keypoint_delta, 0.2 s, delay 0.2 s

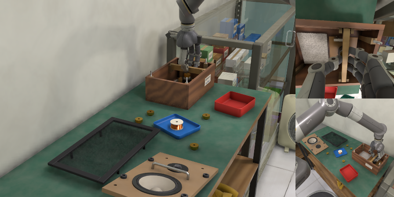R 175 577 1626, 4 100 7, 49 -8 87, 11, tips 0 -18 176, 30 17 178, 0 17 178, -30 17 178. Base. Camera 683, 0 41 91, 100 1 0

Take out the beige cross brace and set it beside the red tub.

R500486500505500510494501490t500519493i500492497m500490496r500490496 B500500500
